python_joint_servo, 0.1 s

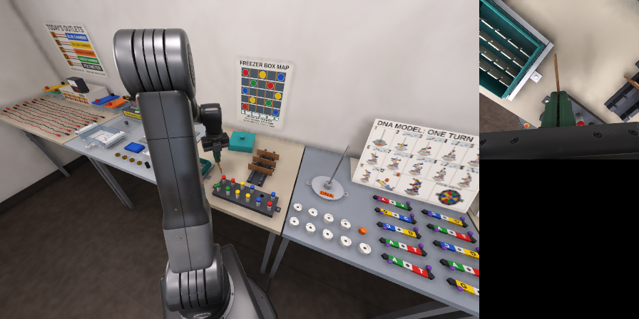R joints 17 32 89 0 59 -12, 488 -200 913, 0 0 -100, -9 -100 0, 1. Torso joints 395. Base. Camera -93 -37 1443, 67 -32 -67, -43 -90 0
arm.servo_j([0.297, 0.556, 1.561, -0.004, 1.021, -0.205])
arm.gripper.move(0.001)
torso.move(0.395)
base.move(0.000, 0.000, 0.000)

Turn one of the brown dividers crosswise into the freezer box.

arm.servo_j([0.228, 0.577, 1.529, -0.004, 1.034, 0.021])
arm.gripper.move(0.000)
